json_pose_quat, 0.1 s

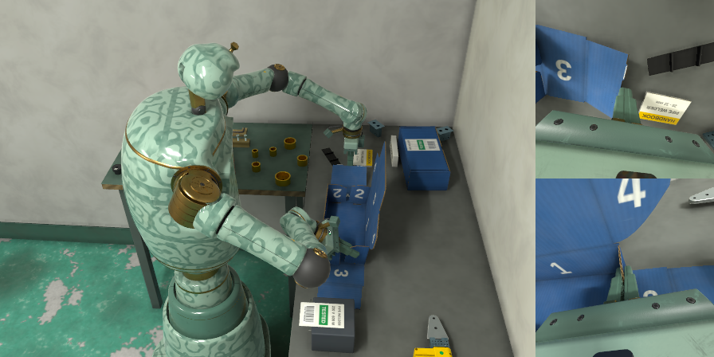R 479 -79 55, 82 -6 -57, -8 -100 0, 2. L 530 371 54, -1 -1 -100, 19 98 -1, 0. Base. Camera 260 -1200 1222, -2 79 -61, 100 -2 -5
{"right": {"position": [0.479, -0.079, 0.055], "rotation": [0.015, 0.885, -0.035, 0.464], "gripper": 0.002}, "left": {"position": [0.530, 0.371, 0.054], "rotation": [0.003, -0.095, -0.995, 0.005], "gripper": 0.000}, "base": [0.000, 0.000, 0.000]}

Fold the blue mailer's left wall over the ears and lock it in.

{"right": {"position": [0.478, -0.079, 0.046], "rotation": [0.017, 0.887, -0.030, 0.460], "gripper": 0.003}, "left": {"position": [0.526, 0.348, 0.072], "rotation": [0.007, -0.095, -0.992, 0.088]}}
